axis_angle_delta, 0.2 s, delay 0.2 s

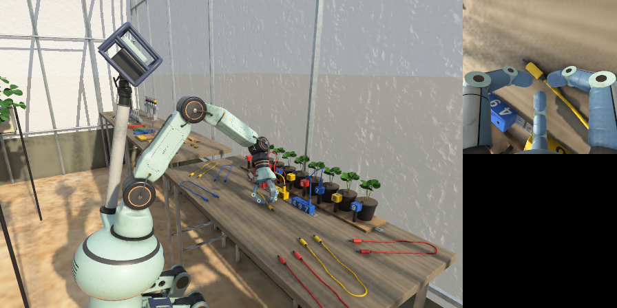R 451 -214 21, -17 -54 -82, 23 79 -57, 22, tips 0 -19 133, 17 9 133, -17 10 133. Base. Camera -228 -1028 561, 50 82 -30, 85 -52 -1

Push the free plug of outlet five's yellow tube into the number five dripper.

position: -0.2 -0.6 -0.6; gripper: 2.3; thumb: 0.0 0.0 0.0; index: 0.0 0.0 0.0; middle: 0.0 0.0 0.0
base: 0.0 0.0 0.0
